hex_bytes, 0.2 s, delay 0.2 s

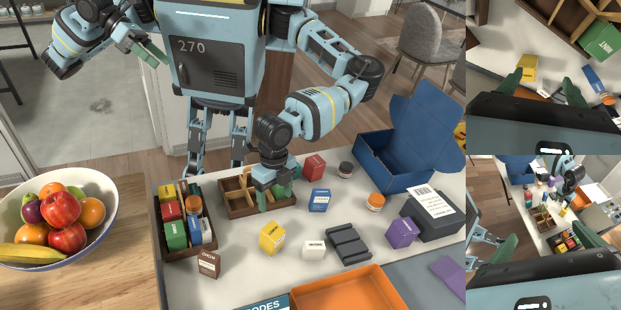R -190 392 792, 76 58 -28, -5 -38 -92, 110. L 122 656 536, 11 98 -17, 81 1 59, 79. Base. Camera 786, 1 68 73, 100 -1 0

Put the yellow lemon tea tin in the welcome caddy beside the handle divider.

8008008008008008000007C97768747F27E97B4475800800800
